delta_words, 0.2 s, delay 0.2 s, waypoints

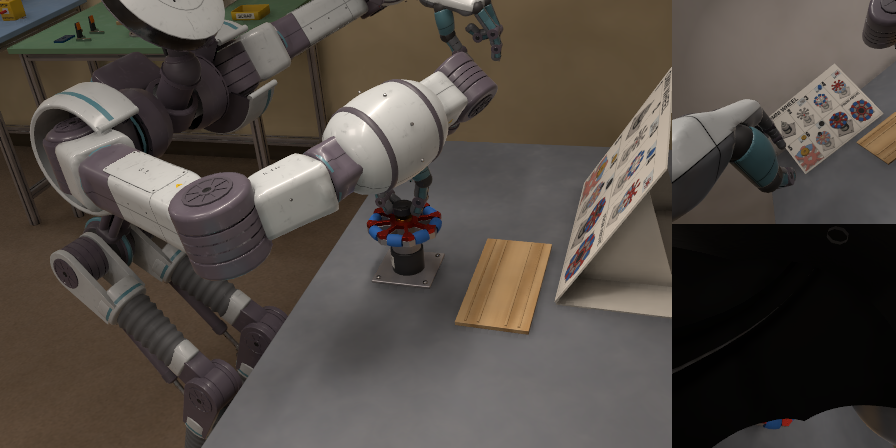R 33 675 1198, 0 100 0, -82 0 57, 28, tips 22 33 153, 34 81 154, 9 81 154. L 216 514 1457, 31 94 -11, -82 32 48, 22, tips 21 -29 153, 22 -87 155, 9 -55 92. Camera 815, -6 50 86, 99 13 0

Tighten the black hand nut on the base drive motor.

R left 1 near 1 cw 45 close 15t503530490i498484495m500485494 L left 1 tipaway 0 open 1t500499500i500501499m500500500
